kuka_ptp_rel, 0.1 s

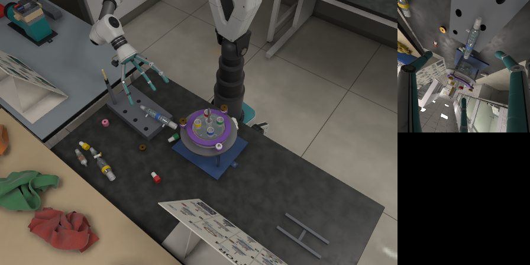R joints 48 62 -60 111 -71 55 29, 437 -46 173, 1 77 -64, -100 -1 -2, 175, tips 0 -94 200, 82 47 200, -82 47 200. Torso joints 333. Base. Camera 861 740 1130, -37 -43 -82, -74 67 -2

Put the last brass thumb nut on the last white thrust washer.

PTP_REL {A1 0.17, A2 -0.01, A3 -0.01, A4 0.07, A5 -0.23, A6 0.09, A7 0.23}
SET_thumb({thumb_x 0.0, thumb_y 1.8, thumb_z 0.0})
SET_index({index_x -1.7, index_y -0.9, index_z -0.1})
SET_middle({middle_x 1.1, middle_y -1.1, middle_z -0.1})
